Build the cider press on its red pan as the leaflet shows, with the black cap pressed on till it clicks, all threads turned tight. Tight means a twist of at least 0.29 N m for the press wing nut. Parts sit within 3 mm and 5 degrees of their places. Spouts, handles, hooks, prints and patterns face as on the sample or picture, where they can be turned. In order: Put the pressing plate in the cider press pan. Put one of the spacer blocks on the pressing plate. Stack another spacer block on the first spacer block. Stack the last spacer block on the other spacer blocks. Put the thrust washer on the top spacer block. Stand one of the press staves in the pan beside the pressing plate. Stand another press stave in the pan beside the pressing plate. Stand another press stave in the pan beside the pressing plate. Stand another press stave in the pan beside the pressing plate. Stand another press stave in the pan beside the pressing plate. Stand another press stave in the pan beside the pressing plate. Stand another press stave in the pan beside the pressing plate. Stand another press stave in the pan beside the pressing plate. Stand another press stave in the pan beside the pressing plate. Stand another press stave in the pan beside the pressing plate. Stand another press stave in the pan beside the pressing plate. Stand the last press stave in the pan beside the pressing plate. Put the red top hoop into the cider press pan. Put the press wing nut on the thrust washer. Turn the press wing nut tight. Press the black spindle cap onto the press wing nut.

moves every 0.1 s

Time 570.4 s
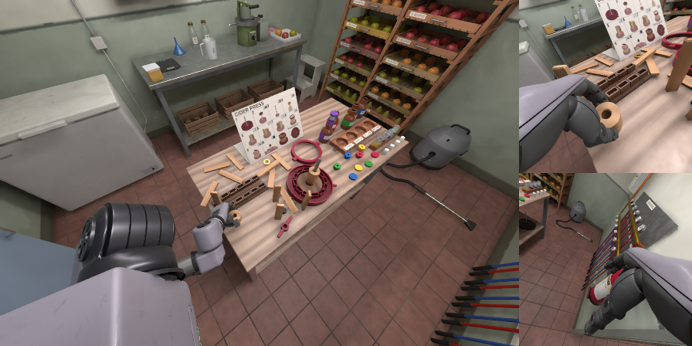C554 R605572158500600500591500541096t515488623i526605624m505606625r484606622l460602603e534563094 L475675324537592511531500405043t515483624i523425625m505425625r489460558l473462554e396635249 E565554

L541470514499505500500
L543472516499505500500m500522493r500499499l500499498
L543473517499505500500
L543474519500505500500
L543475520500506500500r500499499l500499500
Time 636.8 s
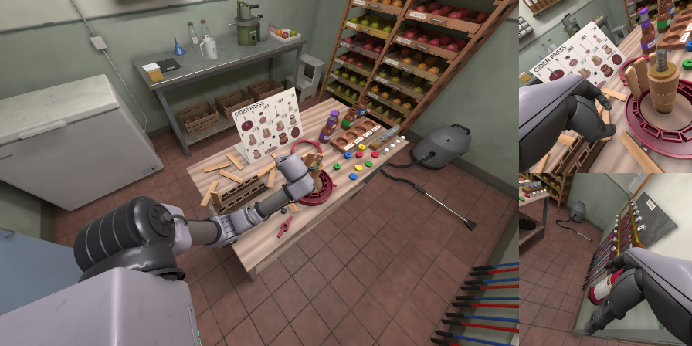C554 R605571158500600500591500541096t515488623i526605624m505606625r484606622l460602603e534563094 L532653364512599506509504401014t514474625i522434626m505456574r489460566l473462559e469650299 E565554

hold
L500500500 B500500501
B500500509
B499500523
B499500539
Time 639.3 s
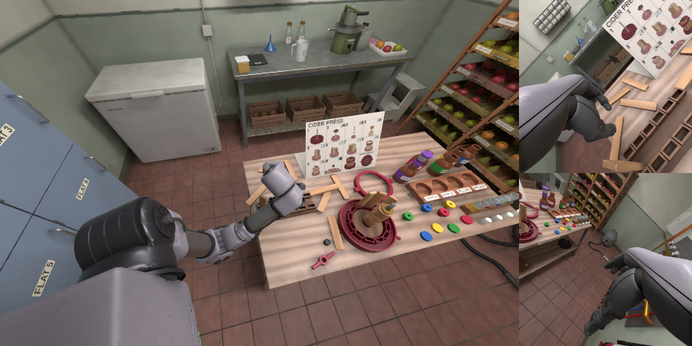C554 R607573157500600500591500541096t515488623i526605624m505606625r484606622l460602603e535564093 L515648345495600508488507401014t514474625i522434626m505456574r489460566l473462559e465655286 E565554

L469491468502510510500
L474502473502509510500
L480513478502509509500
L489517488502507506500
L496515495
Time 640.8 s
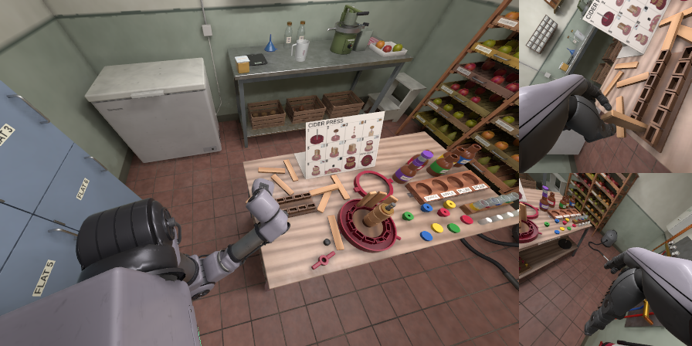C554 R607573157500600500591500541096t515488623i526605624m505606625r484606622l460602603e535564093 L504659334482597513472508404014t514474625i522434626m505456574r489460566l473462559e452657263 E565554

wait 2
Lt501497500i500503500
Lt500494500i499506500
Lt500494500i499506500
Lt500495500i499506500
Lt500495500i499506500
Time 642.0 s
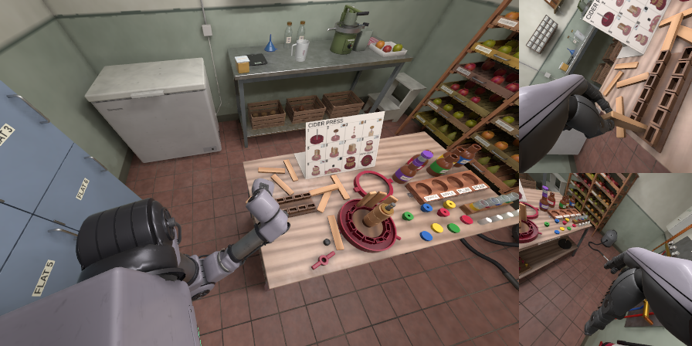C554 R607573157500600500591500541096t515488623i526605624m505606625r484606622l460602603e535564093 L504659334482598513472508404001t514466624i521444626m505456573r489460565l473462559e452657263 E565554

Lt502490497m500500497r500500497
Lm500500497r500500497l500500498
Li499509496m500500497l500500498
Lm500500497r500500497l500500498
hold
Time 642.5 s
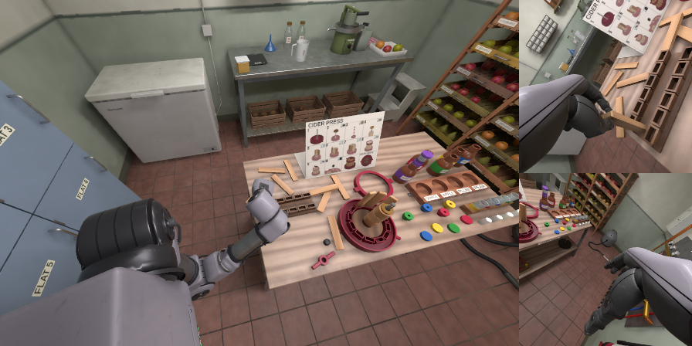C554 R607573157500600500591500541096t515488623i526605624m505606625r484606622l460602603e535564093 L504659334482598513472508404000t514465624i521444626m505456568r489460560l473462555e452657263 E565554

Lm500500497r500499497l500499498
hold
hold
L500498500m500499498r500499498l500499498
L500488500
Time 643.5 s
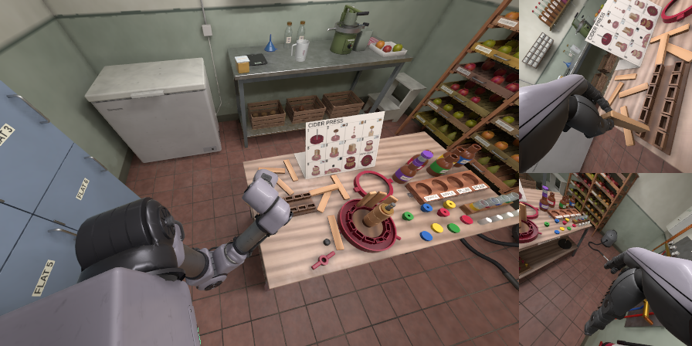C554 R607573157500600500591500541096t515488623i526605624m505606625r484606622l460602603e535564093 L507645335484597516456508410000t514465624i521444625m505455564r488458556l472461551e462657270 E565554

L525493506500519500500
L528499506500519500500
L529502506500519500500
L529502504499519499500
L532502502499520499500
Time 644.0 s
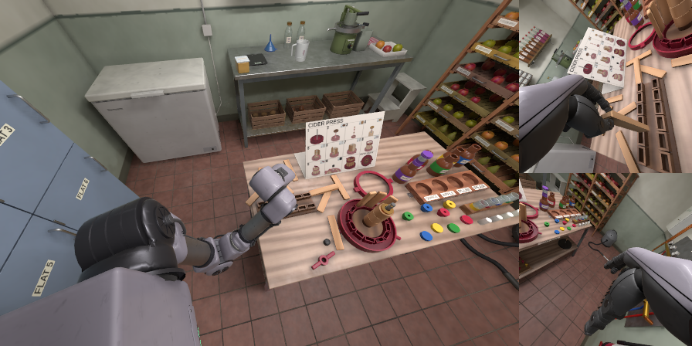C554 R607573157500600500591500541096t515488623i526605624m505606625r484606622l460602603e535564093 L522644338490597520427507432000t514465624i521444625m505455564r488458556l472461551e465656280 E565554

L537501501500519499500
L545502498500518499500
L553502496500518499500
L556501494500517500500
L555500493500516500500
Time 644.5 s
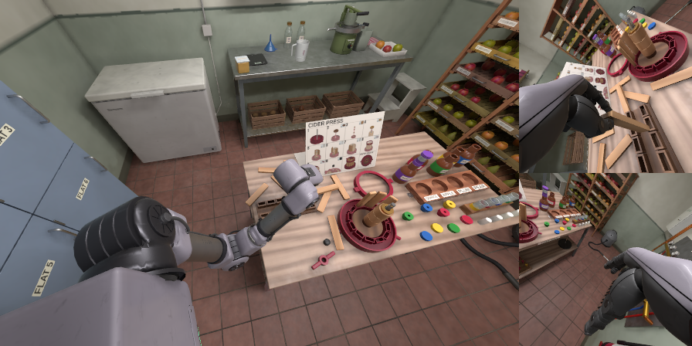C554 R607573157500600500591500541096t515488623i526605624m505606625r484606622l460602603e535564093 L548644337498597522408507460000t514465624i521444625m505455564r488458556l472461551e480652281 E565554

L554500491500515499500
L555501490500514499500
L553501489500513499500
L554500488500512499500
L548500488500511499500
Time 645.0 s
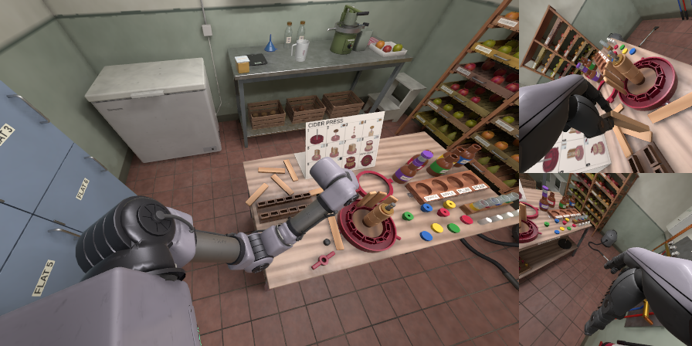C554 R607573157500600500591500541096t515488623i526605624m505606625r484606622l460602603e535564093 L577645331504597522401507485000t514465624i521444625m505455564r488458556l472461551e499642279 E565554

L542501490500512499500
L531503493500512499500
L520504495500510499500
L518505495500506500500
L521505494500502500500
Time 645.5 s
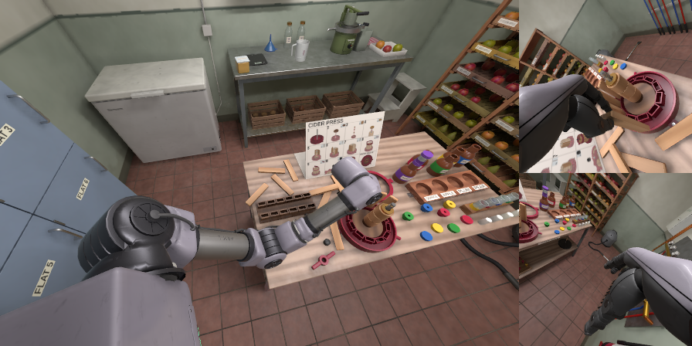C554 R607573157500600500591500541096t515488623i526605624m505606625r484606622l460602603e535564093 L594646327508597521400507504000t514465624i521444625m505455564r488458556l472461551e507635280 E565554

L520504493
L516504494
L511502497
L507501498
hold
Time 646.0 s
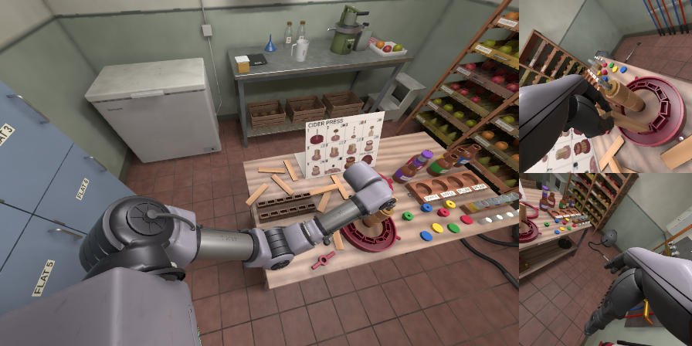C554 R607573157500600500591500541096t515488623i526605624m505606625r484606622l460602603e535564093 L602648325508597521400507504000t514465624i521444625m505455564r488458556l472461551e511632279 E565554

hold
hold
L500501500500499500500
L500502500500497500500
L500502500500496500500
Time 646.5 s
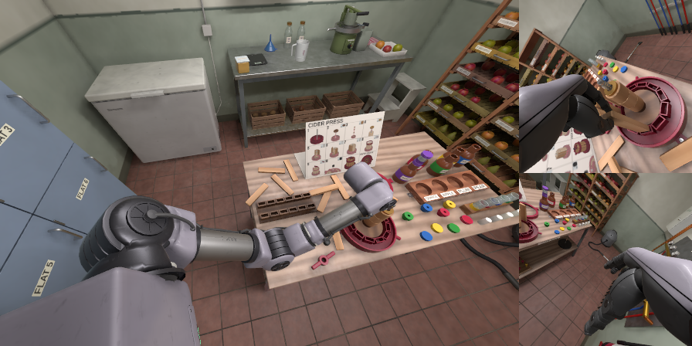C554 R607573157500600500591500541096t515488623i526605624m505606625r484606622l460602603e535564093 L602648325508597521400508502000t514465624i521444625m505455564r488458556l472461551e511632278 E565554

L501502500500496500500
L501501500500497500500
hold
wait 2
L500500500
L500501501t503491498m500500499r500499500l500499500
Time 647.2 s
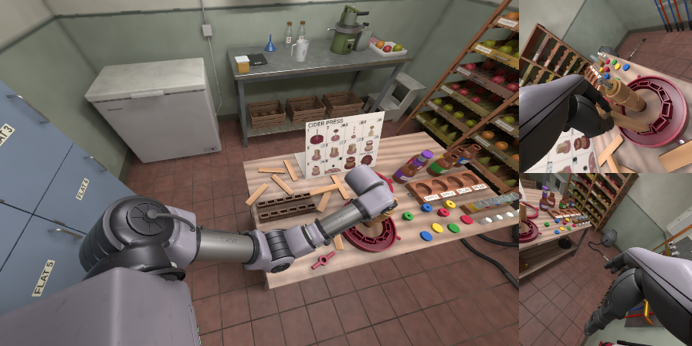C554 R607573157500600500591500541096t515488623i526605624m505606625r484606622l460602603e535564093 L602649325507597521400508498000t514465624i521444625m505455564r488458556l472461551e511632278 E565554

hold
L500501501
L500503500
L500505500
L499505500
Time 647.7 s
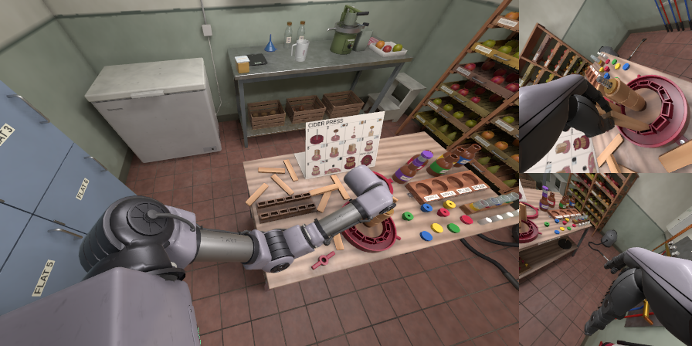C554 R607573157500600500591500541096t515488623i526605624m505606625r484606622l460602603e535564093 L602650325507597521400508498001t515465625i521444625m505455563r488457556l472460551e510632278 E565554

L500500500
hold
hold
hold
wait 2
L499498499
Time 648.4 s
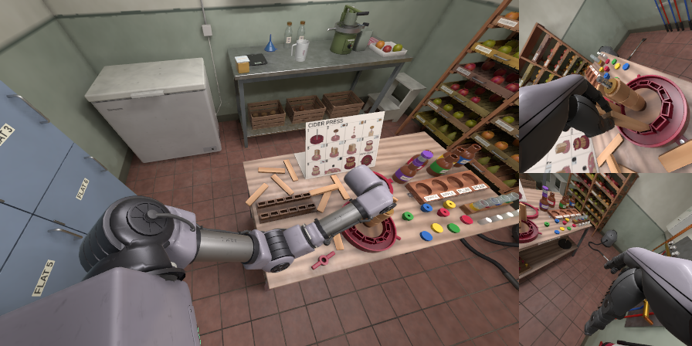C554 R607573157500600500591500541096t515488623i526605624m505606625r484606622l460602603e535564093 L602650325507597521400508498001t515465625i521444625m505455563r488457556l472460551e511632278 E565554

L499497499
L500496500
L500496501
hold
L500499500
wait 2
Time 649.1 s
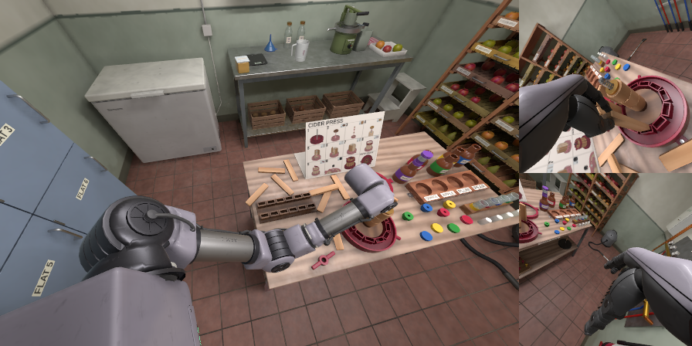C554 R607573157500600500591500541096t515488623i526605624m505606625r484606622l460602603e535564093 L602648325507597521400508498001t515465625i521444625m505455563r488457556l472460551e511632278 E565554

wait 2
L500501500
L500502500
L500502500500501500500
L500503501
L499504501
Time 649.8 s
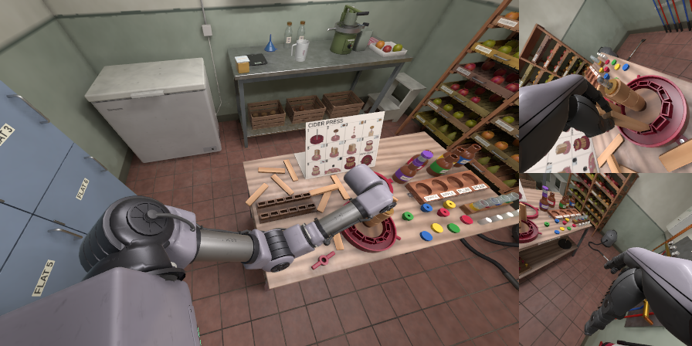C554 R607573157500600500591500541096t515488623i526605624m505606625r484606622l460602603e535564093 L602649325507597521400508499001t515465625i521444625m505455563r488457556l472460551e511632278 E565554

L499505500
L500506499t502490497i499508498
L501506499501501501500
L501506499
L501505500
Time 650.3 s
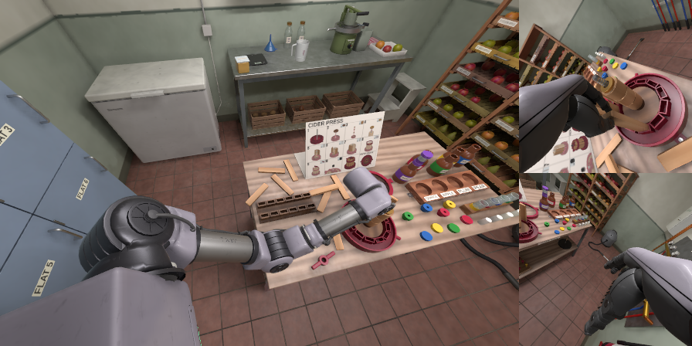C554 R607573157500600500591500541096t515488623i526605624m505606625r484606622l460602603e535564093 L602652325506597522400507500001t515465625i521444626m505455563r488457556l472460551e510633278 E565554

L500506500500501500500
L500506500
L500505500
L500505500
L500506500
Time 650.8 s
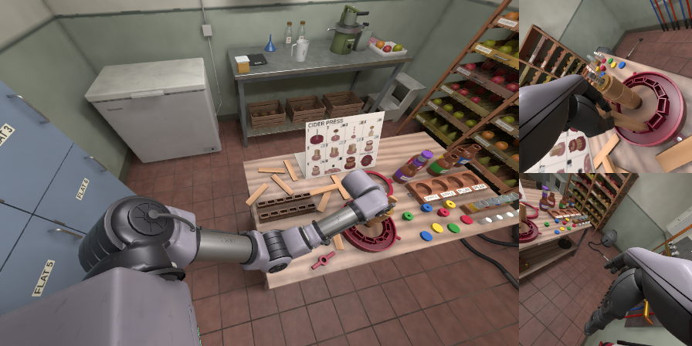C554 R607573157500600500591500541096t515488623i526605624m505606625r484606622l460602603e535564093 L602656325507597522400507500001t515465625i521444626m505455563r488457556l472460551e509634278 E565554

L500505500
hold
hold
Lt502493498i500507498
Lt501497499i500502499
Lt500501500i500499500
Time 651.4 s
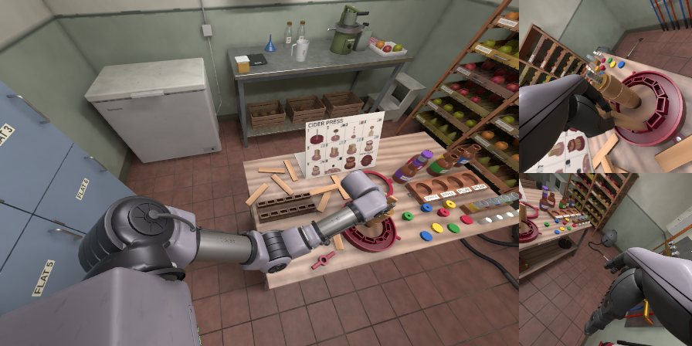C554 R607573157500600500591500541096t515488623i526605624m505606625r484606622l460602603e535564093 L602657325507597522400507500002t515466625i521443626m505455563r488457556l472460551e509634278 E565554

hold
Lt500501500i500499500
Lt500501500i500499500
Lt500503500i500497500
Lt500506500i500493500m500501503r500501503l500501502
Lt500508500i501491500m500501507r500501505l500501504
Lt500510500i501490500m500502507r500501505l500501504
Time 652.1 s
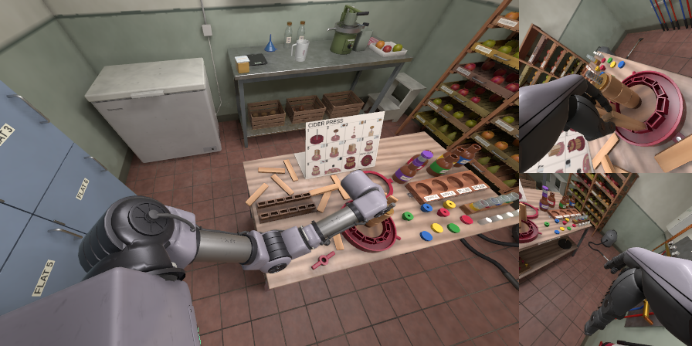C554 R607573157500600500591500541096t515488623i526605624m505606625r484606622l460602603e535564093 L602656325507597522400507500012t515472625i522435626m505456566r488458558l472461553e509634278 E565554

Lt500510500i501490500m500500506r500501505l500501505
Lm500500505r500501505
Lr500501504l500501503
Ll500501502
Lr500501501
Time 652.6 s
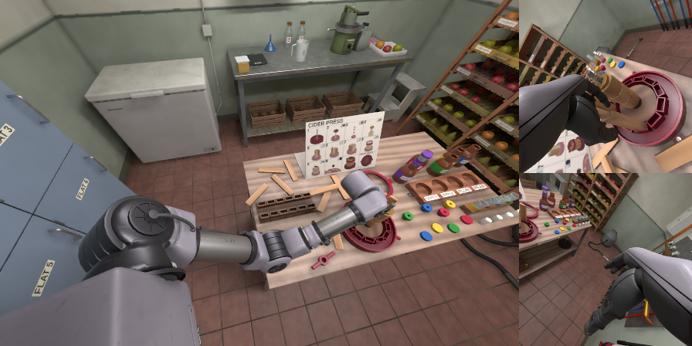C554 R607573157500600500591500541096t515488623i526605624m505606625r484606622l460602603e535564093 L602656325507597522400507500026t514482625i523426626m505457574r489459565l473462559e509634278 E565554

hold
hold
hold
hold
hold
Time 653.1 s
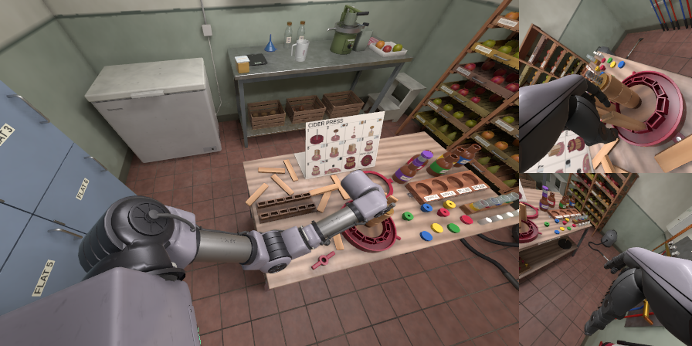C554 R607573157500600500591500541096t515488623i526605624m505606625r484606622l460602603e535564093 L602656325507597522400507500026t514482625i523426626m505457574r489460566l473462559e509634278 E565554

hold
hold
L500498500
L499489500
L497479502498502501500
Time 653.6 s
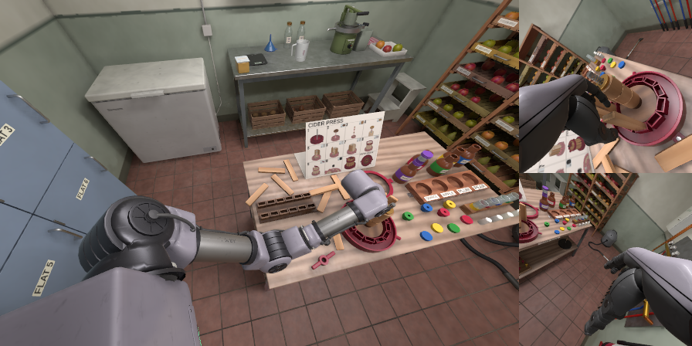C554 R607573157500600500591500541096t515488623i526605624m505606625r484606622l460602603e535564093 L602655325507597522400507500026t514482625i523426626m505457574r489460566l473462559e509634278 E565554

L484480510494505502500
L468487518491508503500
L458501523491508503500
L456511524492507503500
L454517524492507503500
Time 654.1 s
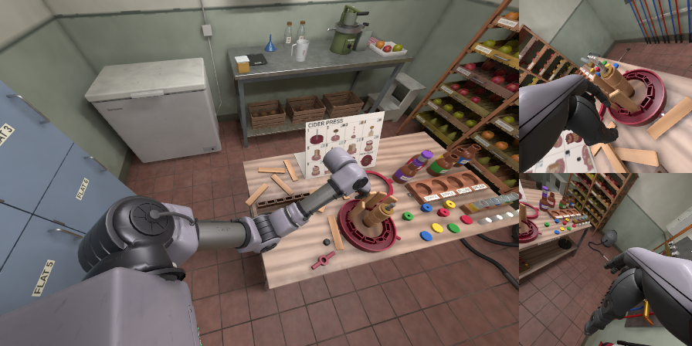C554 R607573157500600500591500541096t515488623i526605624m505606625r484606622l460602603e535564093 L585651333504600509401503512026t514482625i523425626m505457574r489460566l473462559e500638293 E565554

L455518524492507503500
L455518524492506503500
L456518524492506503500
L456518523492507503500
L456517524492507503500
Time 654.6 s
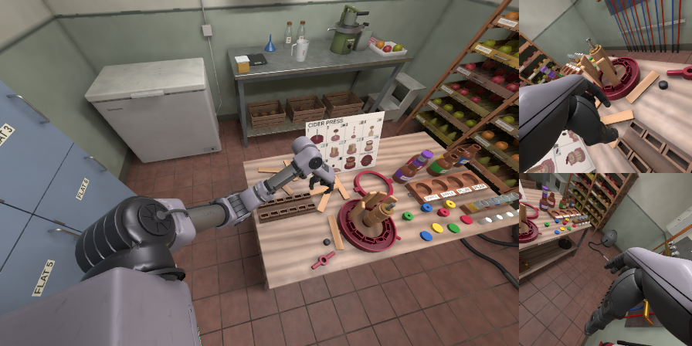C554 R607573157500600500591500541096t515488623i526605624m505606625r484606622l460602603e535564093 L561661345499600494403500524026t514482625i523425626m505457574r489460566l473462559e476641315 E565554

L457517523492506503500
L457518523493506504500
L456518523493507505500
L457517524493507505500
L457517524493506504500
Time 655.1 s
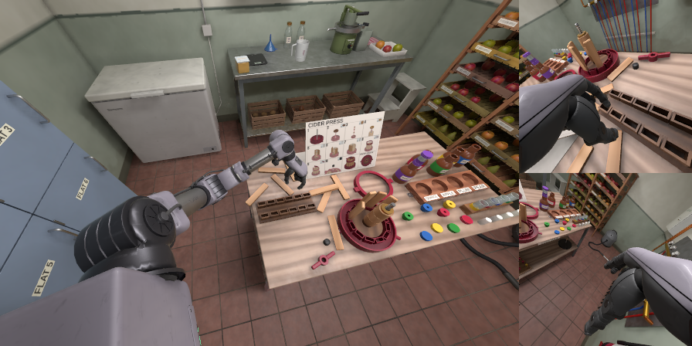C554 R607573157500600500591500541096t515488623i526605624m505606625r484606622l460602603e535564093 L537670358490598482407497536026t514482625i523425626m505457574r489460566l473462559e456634330 E565554

L457518523493506504500
L458519522494506504500
L458521522495506504500
L462526520494507505500
L471529516493507505500
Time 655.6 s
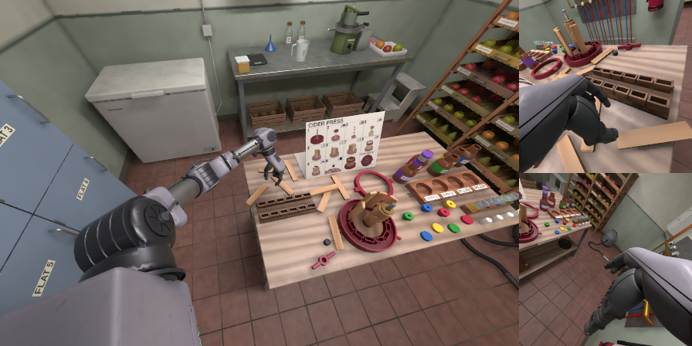C554 R607573157500600500591500541096t515488623i526605624m505606625r484606622l460602603e535564093 L514681370480594472412495547026t514482625i523425626m505457574r489460566l473462559e451627337 E565554

L484526509495505504500
L494520503497503503500
L500511500499502502500
hold
hold
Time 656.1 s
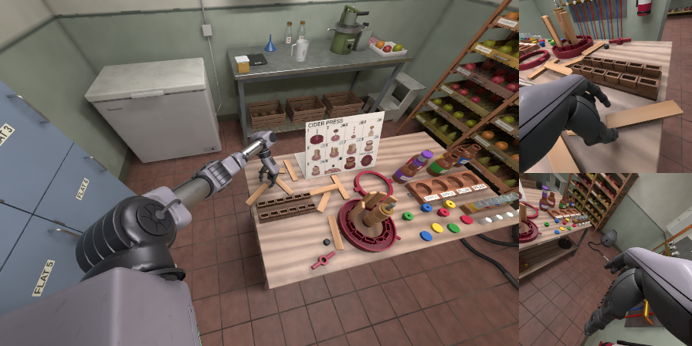C554 R607573157500600500591500541096t515488623i526605624m505606625r484606622l460602603e535564093 L509690372474591468415495552026t514482625i523425626m505457574r489460566l473462559e462626336 E565554

hold
L500505500
L500510500
L500512500
L499509500
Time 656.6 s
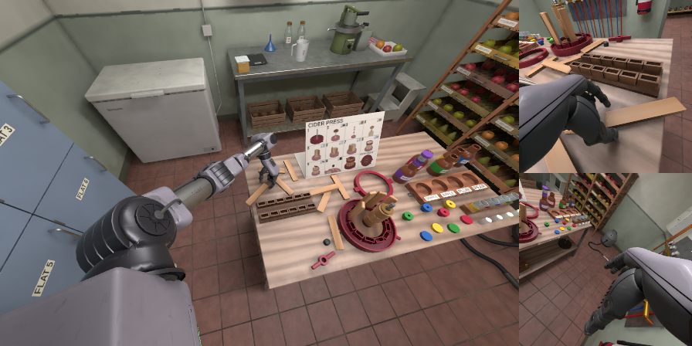C554 R607573157500600500591500541096t515488623i526605624m505606625r484606622l460602603e535564093 L509693372474591468415494552026t514482625i523425626m505457574r489460566l473462559e465626336 E565554

L500505500
hold
hold
Li500499499
Lt501497499i500504499
Lt500494500i499506500
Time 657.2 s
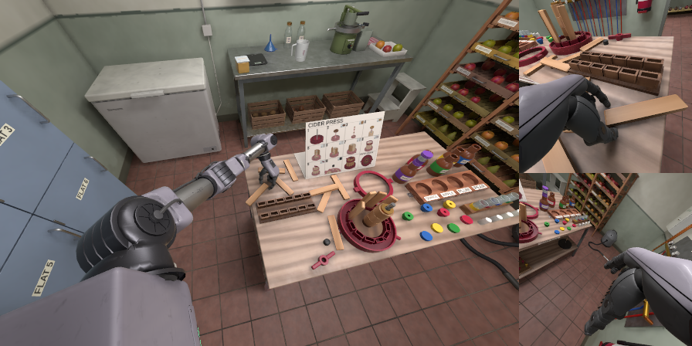C554 R607573157500600500591500541096t515488623i526605624m505606625r484606622l460602603e535564093 L509695372474591468415494552024t515481624i523427625m505457574r489460566l473462559e466626336 E565554

Lt500495500i499504500
Lt500496500i500504500
Lt500495500i499505500
hold
Lt500495500i500505500
Lt500497499i500504499
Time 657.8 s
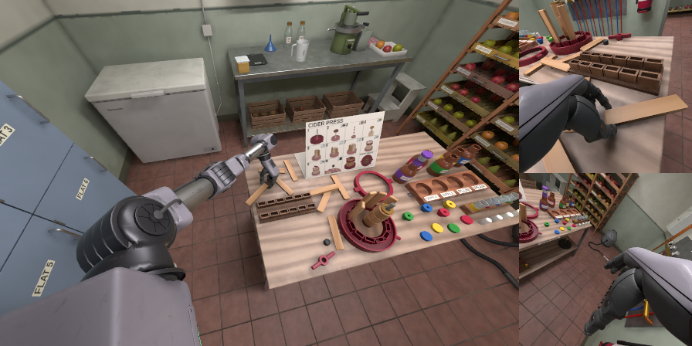C554 R607573157500600500591500541096t515488623i526605624m505606625r484606622l460602603e535564093 L509695372474591468415494552015t515475625i522434626m505457574r489460566l473462559e466626336 E565554

Lt500496499m500500498r500499498l500500498
Lm500500497r500500497
Lm500500497r500500497l500500497
Lm500500497r500500498
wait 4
L500499500
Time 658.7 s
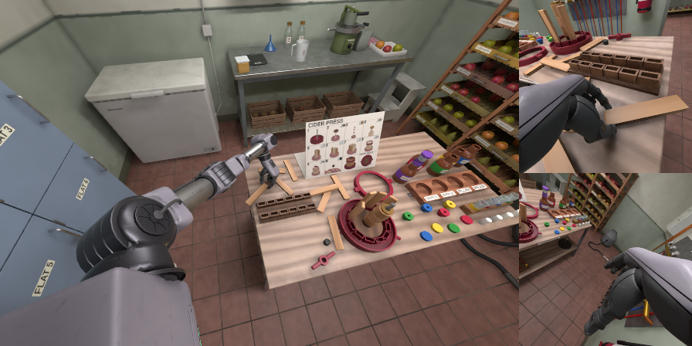C554 R607573157500600500591500541096t515488623i526605624m505606625r484606622l460602603e535564093 L509695372474591468415494552015t515475625i522434626m505457569r489460562l473462556e466626336 E565554

L499491500
L498481499
L496472496
L494465493
L491463490
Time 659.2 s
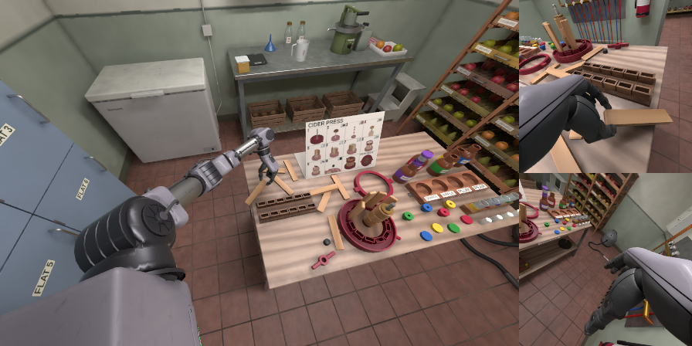C554 R607573157500600500591500541096t515488623i526605624m505606625r484606622l460602603e535564093 L507681370474591469415494552015t514475624i522434626m505457569r489460562l473462556e453626337 E565554

L490465488
L488466487
L488465487
L488465487
L489466487
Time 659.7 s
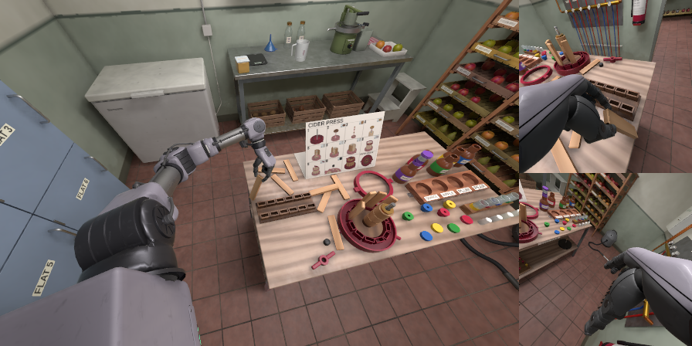C554 R607573157500600500591500541096t515488623i526605624m505606625r484606622l460602603e535564093 L501663362474591469415493553015t514475624i522434626m505457569r489460562l473462556e432615343 E565554

L493474492
L497482496
L499492499
hold
hold
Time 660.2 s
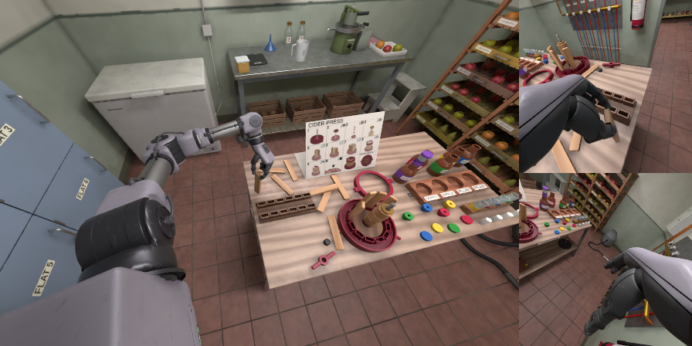C554 R607573157500600500591500541096t515488623i526605624m505606625r484606622l460602603e535564093 L499656361474591468415494552015t514475624i522434626m505457569r489460562l473462556e426605347 E565554

L502497501500496499500t502496499i500504499r500499499l500499499
L505494501501491499500t502495499m500499499
L514492502502487500500i500505499r500500498
L524492502502483499500l500500499
L530493502501482499500m500500499r500500499
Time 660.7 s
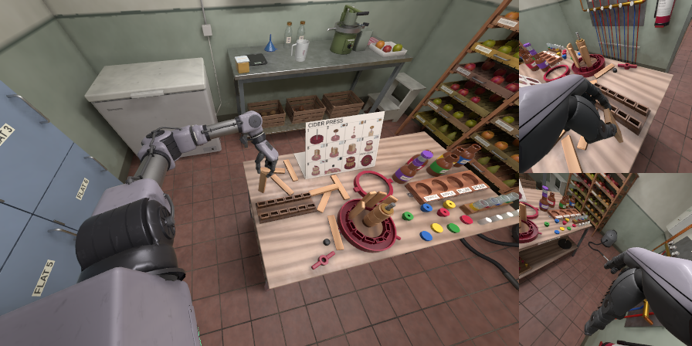C554 R607573157500600500591500541096t515488623i526605624m505606625r484606622l460602603e535564093 L507653361482592466405494532015t515475624i522434626m505456568r489459560l473462555e424601348 E565554

L532495503502481499500
L530497501502481499500t501493499i500507498m500500498r500499499l500499499
L526498500502481499500t501492498m500500498r500499498l500499498
L527498499502481499500t501491498i499509497m500500497r500499498
L528498498502482499500t501490498i499510497r500499498l500499498
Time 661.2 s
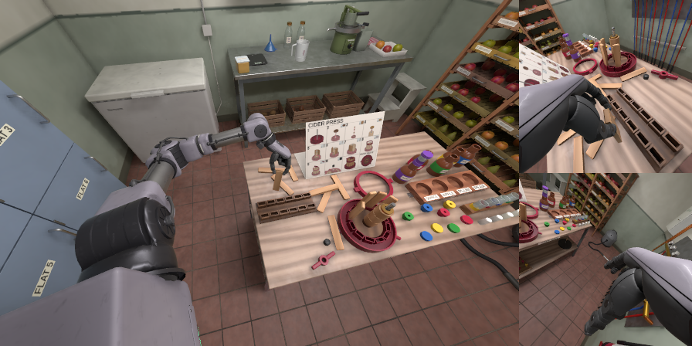C554 R607573157500600500591500541096t515488623i526605624m505606625r484606622l460602603e535564093 L523651361496593465400494497014t515474624i522435625m505456565r488458558l472461552e427609345 E565554

L530497497502482499500t501489498i499511497m500499498r500499498
L534497495503482499500
L542497493503482500500m500499499
L549496490502482500500t502490498i499509497r500500499l500500499
L552495488502484500500i499510497
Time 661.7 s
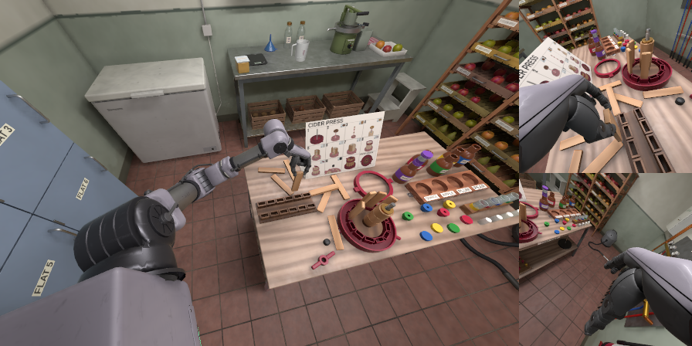C554 R607573157500600500591500541096t515488623i526605624m505606625r484606622l460602603e535564093 L546649358508595469407496464015t514474624i522435625m505455563r488457556l472460551e447631333 E565554

L552495487502485501500
L554495485502485501500
L552496484502486501500t503489497
L550496483502486501500
L551496482502487501500
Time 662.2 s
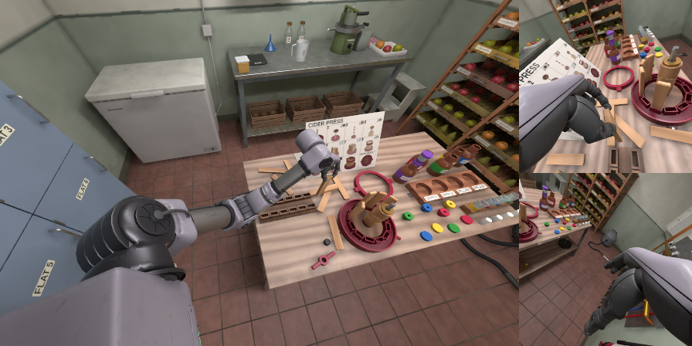C554 R607573157500600500591500541096t515488623i526605624m505606625r484606622l460602603e535564093 L574647350515595474420496440014t515474624i522435625m505455563r488457556l472460551e485640310 E565554

L551496481502488501500
L549497482502489501500
L546498483502489501500
L540499485502488501500
L528502488502489501500
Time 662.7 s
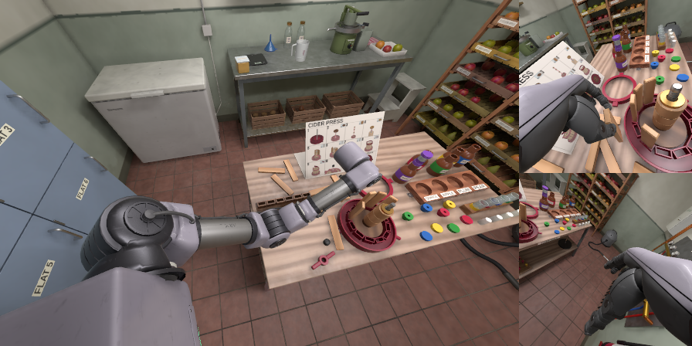C554 R607573157500600500591500541096t515488623i526605624m505606625r484606622l460602603e535564093 L598645341519596480435497424014t515474624i522435625m505455563r488457556l472460551e509630293 E565554

L517504490502491501500
L513505488501494500500t501491498i499509497
L514505485t501495499i499505498
L513505485t502496500i500504499m500501501r500501502l500500502
L511503489m500501502l500501502
